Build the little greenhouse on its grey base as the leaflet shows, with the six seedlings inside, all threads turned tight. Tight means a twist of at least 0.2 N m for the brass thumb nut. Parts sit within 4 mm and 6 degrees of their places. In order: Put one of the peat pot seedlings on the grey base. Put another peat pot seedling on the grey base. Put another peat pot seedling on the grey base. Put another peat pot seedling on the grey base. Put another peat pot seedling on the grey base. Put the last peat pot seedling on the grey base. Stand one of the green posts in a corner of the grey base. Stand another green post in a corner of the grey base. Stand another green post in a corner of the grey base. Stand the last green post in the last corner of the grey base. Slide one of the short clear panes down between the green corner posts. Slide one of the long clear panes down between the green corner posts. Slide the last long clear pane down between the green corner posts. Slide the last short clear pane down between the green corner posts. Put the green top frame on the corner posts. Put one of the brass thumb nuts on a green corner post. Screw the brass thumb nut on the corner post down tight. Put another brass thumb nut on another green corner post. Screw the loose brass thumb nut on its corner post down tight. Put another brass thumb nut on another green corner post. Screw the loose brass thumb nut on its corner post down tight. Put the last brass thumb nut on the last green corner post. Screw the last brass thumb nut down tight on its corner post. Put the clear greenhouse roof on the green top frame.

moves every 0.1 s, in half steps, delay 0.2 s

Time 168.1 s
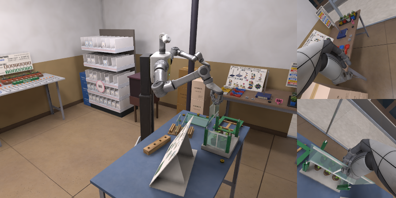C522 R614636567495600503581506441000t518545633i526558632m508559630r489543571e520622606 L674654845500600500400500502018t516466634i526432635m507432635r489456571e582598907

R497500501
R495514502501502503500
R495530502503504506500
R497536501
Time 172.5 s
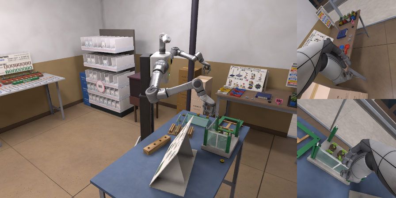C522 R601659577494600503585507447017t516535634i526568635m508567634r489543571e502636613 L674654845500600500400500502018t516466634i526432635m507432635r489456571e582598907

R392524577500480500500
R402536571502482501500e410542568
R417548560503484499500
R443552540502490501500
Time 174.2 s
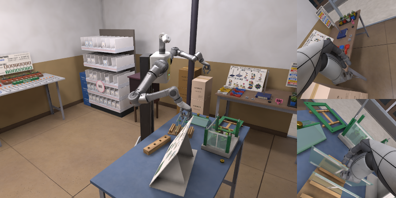C522 R570683599494600503593506464018t516534634i526568635m507568635r489543571e472654639 L674654845500600500400500502018t516466634i526432635m507432635r489456571e583598907

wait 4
R498498499
hold
hold
Rt501507500i499493500m500492500
Rt504523494i498486495m499487494
Rt504524494i498486495m499487494
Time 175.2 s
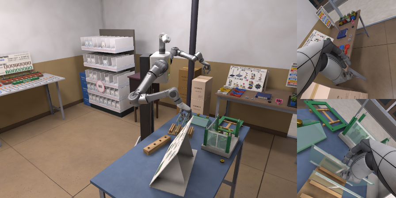C522 R570683599494600502593506464018t516534634i526568635m507568635r489543571e472654639 L674654845500600500400500502018t516466634i526432635m507432635r489456571e583598907

Rt504518494i498487494m499487493
Rt505526488i497487494m499487492
Rt506527487
Rt506528486
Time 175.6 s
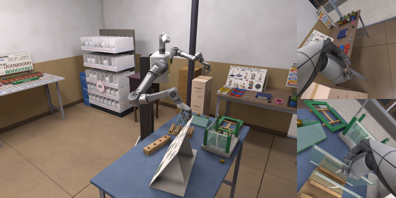C522 R570683599494600502593506464000t518545633i525559633m506559632r489543571e472654639 L674654845500600500400500502018t516466634i526432635m507432635r489456571e583598907

Rm500489493
hold
Rt505527487m501488493
hold
hold
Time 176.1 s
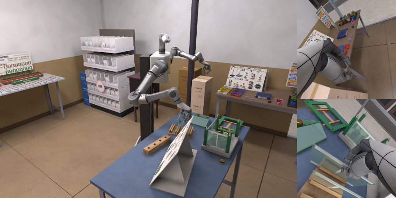C522 R570683599494600503593506464000t518546633i523559633m505559632r489543571e472654639 L674654845500600500400500502018t516466634i526432635m507432635r489456571e583598907

R497482501
R497464501
R499452502
R500442500
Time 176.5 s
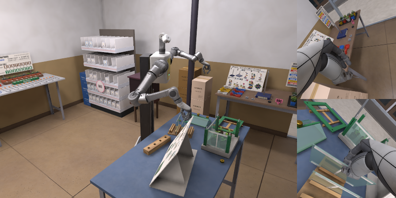C522 R570679599494600502593506464000t518546633i524559633m507559632r489543571e472653637 L674654845500600500400500502018t516466634i526432635m507432635r489456571e583598907

R501420498
R505400496
R522394484502502501500
R540398471502504501500
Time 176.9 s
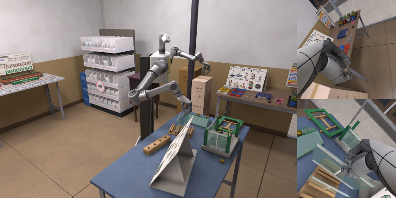C522 R571663598495600502593506464000t518546633i524560633m507559632r489543571e473645631 L674654845500600500400500502018t516466634i526432635m507432635r489456571e583598907

R561408457500506500500
R575422447498508499500
R583436440500508500500
R588446435498510499500
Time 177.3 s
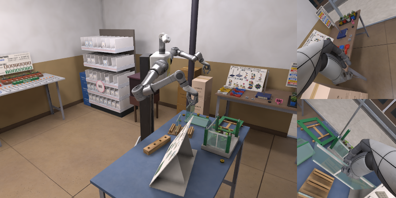C522 R583644590494600503591507460000t518546633i524560633m507559632r489543571e486630616 L674654845500600500400500502018t516466634i526432635m507432635r489456571e583598907

R592456433498510499500
R596464433499510497500
R599470432497510496500
R597476431495510497500e596440480
